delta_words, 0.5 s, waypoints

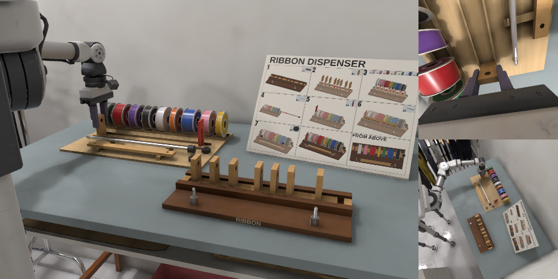R -363 328 1114, 0 100 0, -35 1 -94, 36. Base. Camera 383, -1 33 94, 100 2 0

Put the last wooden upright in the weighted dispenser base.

R up 20 tipaway 1 tipleft 1 close 7 B499500500
